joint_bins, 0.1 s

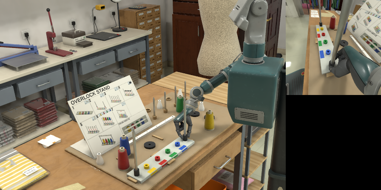R joints 44 71 -79 111 106 -31 -19, 379 -152 51, -32 35 -88, 74 67 0, 8, tips 14 31 123, 15 63 124, 7 45 62, -10 43 56, -22 42 51. Torso joints 769. Base. Camera -174 1250 941, 44 -80 -40, -89 -46 -6

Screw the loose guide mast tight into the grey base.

128 128 128 128 128 128 128 27 128 127 128 128 129 128 128 128 128 128 128 128 128 128 128 128 128 128 128
